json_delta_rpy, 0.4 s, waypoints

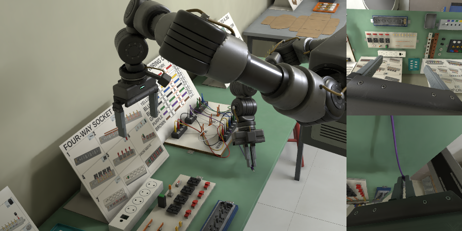R 373 -6 46, -43 42 -80, -66 -75 -4, 7. L 450 471 429, 0 0 -100, 0 100 0, 110. Base. Camera -252 1170 998, 56 -67 -49, -78 -62 -5

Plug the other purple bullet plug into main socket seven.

{"right": {"position": {"x": 54.1, "y": -102.6, "z": 100.4}, "rotation": {"roll": -7.2, "pitch": -23.6, "yaw": 15.9}, "grip": 0.00}, "left": {"position": {"x": 0.0, "y": -0.2, "z": 0.0}}}
